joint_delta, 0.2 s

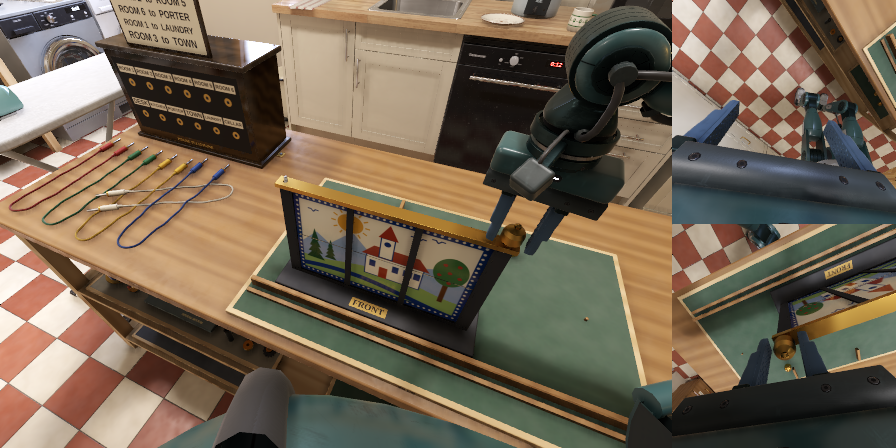R joints 109 73 -97 129 -78 96 -81, 337 -286 1040, 0 0 -100, 68 73 0, 35. L joints 10 119 5 120 123 -89 28, 316 373 1135, 0 0 -100, 0 -100 0, 110. Torso joints 407. Base. Head -11 45. Camera 109 -15 1338, 69 -14 -71, -19 -98 0

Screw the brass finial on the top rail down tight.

R494502504501498501204500 L500499498501498501501500 T501 B500500500 E501500
